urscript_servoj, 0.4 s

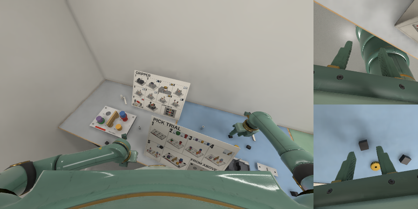R joints 12 45 -14 62 74 -85 18, 359 -528 57, 1 1 -100, -8 -100 -1, 42. L joints 17 40 -73 120 58 -103 102, 201 152 86, 0 1 -100, -7 -100 -1, 54. Torso joints 511. Base. Head 0 53. Camera 96 0 738, 60 0 -80, 0 -100 0
servoj([0.2119, 0.7833, -0.2381, 1.0838, 1.2960, -1.4812, 0.3164]) # right
rq_move(157) # right
servoj([0.3010, 0.6971, -1.2795, 2.0857, 1.0122, -1.7998, 1.7737]) # left
rq_move(131) # left
set_torso([0.511])
set_base([0.000, 0.000, 0.0000])
set_head([0.0016, 0.9260])

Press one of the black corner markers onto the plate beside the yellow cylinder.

servoj([0.2752, 0.7150, -0.2729, 0.9257, 1.2342, -1.3826, 0.1705]) # right
set_head([0.0034, 0.9253])
